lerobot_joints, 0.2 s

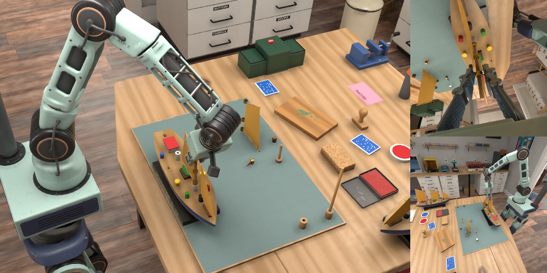R joints 17 19 -24 117 34 69 33, 370 -114 226, 3 49 -87, -100 5 -1, 23. Torso joints 444. Base. Camera -90 -999 1254, 35 64 -69, 89 -46 3
{"j1.pos": 16.5, "j2.pos": 19.2, "j3.pos": -24.1, "j4.pos": 116.8, "j5.pos": 33.6, "j6.pos": 68.8, "j7.pos": 33.2, "grip.pos": 17, "t1.pos": 443.8, "forward.pos": 0.0, "left.pos": 0.0, "turn_left.pos": 0.0}

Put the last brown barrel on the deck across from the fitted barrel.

{"j1.pos": 16.2, "j2.pos": 17.6, "j3.pos": -24.4, "j4.pos": 116.0, "j5.pos": 32.5, "j6.pos": 70.6, "j7.pos": 34.8, "grip.pos": 17, "t1.pos": 443.8, "forward.pos": 0.0, "left.pos": 0.0, "turn_left.pos": 0.0}
